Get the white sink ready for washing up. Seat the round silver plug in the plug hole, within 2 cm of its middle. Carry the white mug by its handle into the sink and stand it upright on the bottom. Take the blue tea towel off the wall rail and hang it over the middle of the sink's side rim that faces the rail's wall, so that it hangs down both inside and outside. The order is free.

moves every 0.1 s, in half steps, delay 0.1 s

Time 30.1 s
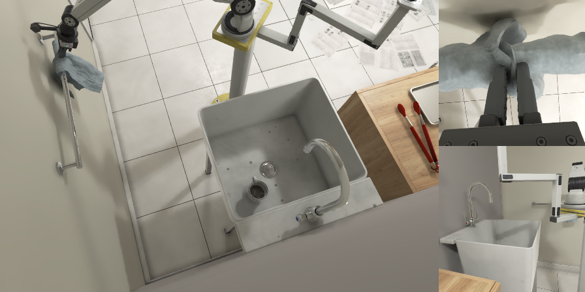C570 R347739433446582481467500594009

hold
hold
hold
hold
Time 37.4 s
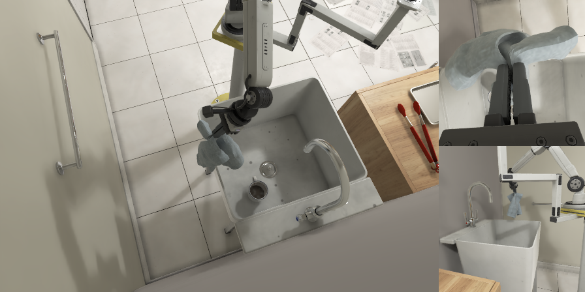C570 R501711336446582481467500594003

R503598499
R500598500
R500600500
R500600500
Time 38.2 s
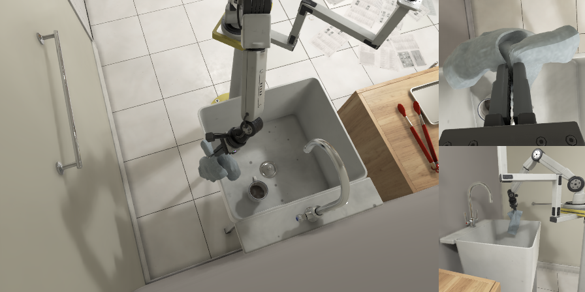C570 R501750336446582481467500594003

R500570500
R500562500
R500546500
R500528500
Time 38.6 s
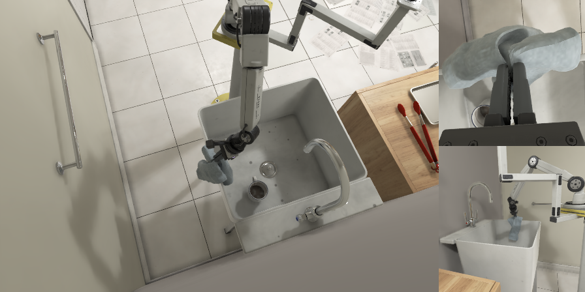C570 R501763336446582481467500594003

R500512500
hold
hold
R500500500
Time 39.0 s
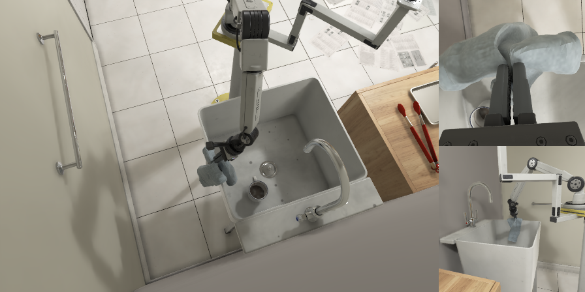C570 R501765336446582481467500594003

hold
hold
hold
hold
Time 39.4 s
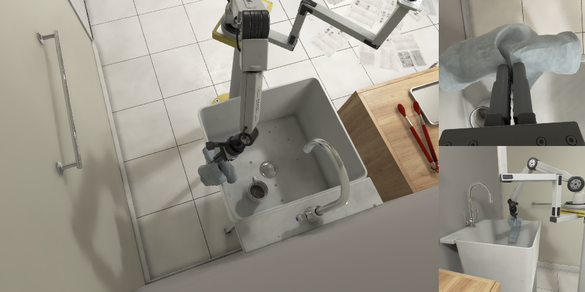C570 R501765336446582481467500594003

hold
hold
hold
hold
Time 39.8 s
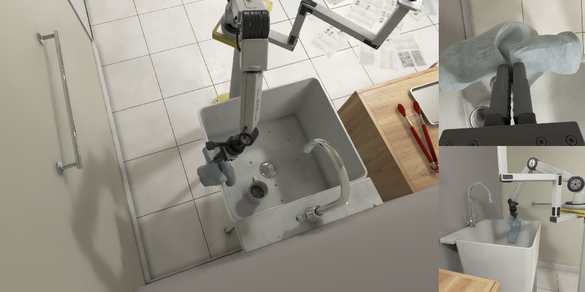C570 R501765336446582481467500594003

hold
hold
hold
R500500500500500500540
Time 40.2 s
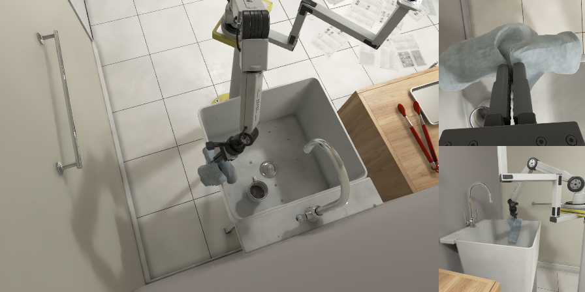C570 R501765336446582481467500594003

R500500500500500500540
R500500500500500500531
hold
hold
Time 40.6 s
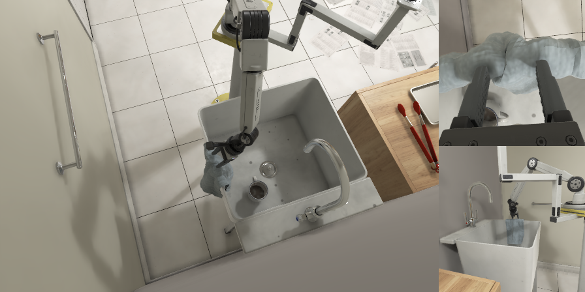C570 R501765336446582481467500594044

R504494501
R506486502
R514470503
R519456505
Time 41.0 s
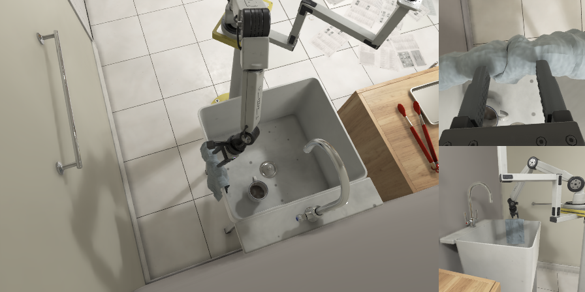C570 R502761337446582481467500594044

R527442508
R531432510
R532428512
R532428512
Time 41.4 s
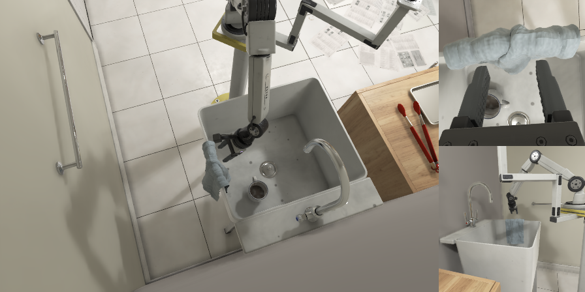C570 R508748339446582481467500594044

R531434510
R527444508
R519460507
R509474504
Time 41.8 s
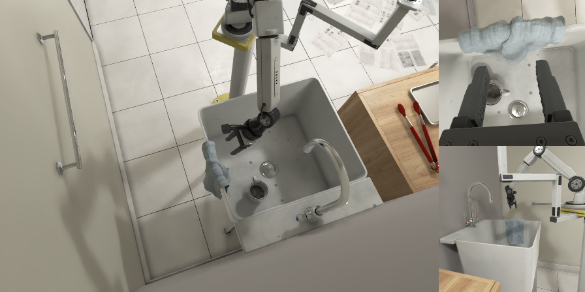C570 R514736341446582481467500594044

R506486502
hold
hold
hold
hold
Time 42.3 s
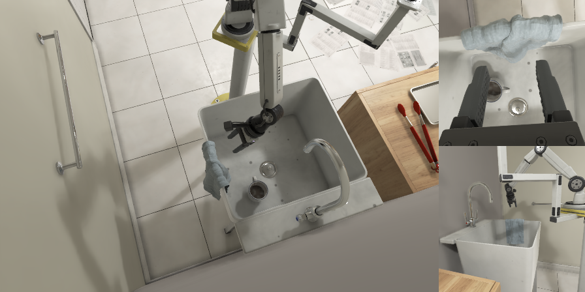C570 R515734341446582481467500594044

hold
hold
hold
hold
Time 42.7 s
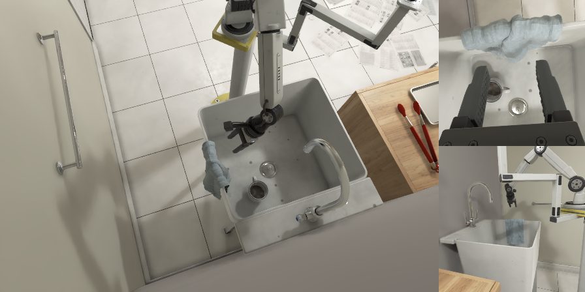C570 R514734341446582481467500594044

hold
hold
hold
hold
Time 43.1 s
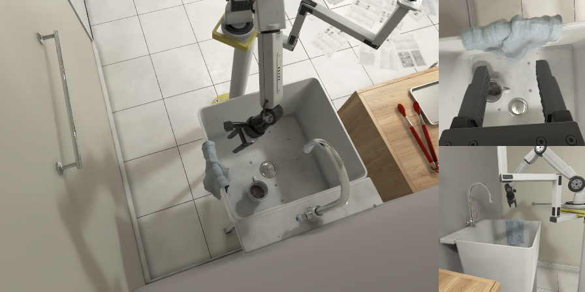C570 R514734341446582481467500594044

hold
hold
hold
hold
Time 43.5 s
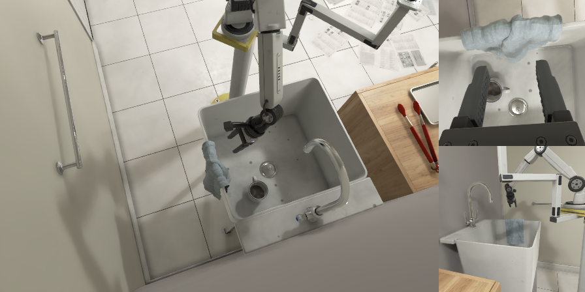C570 R514734341446582481467500594044

done
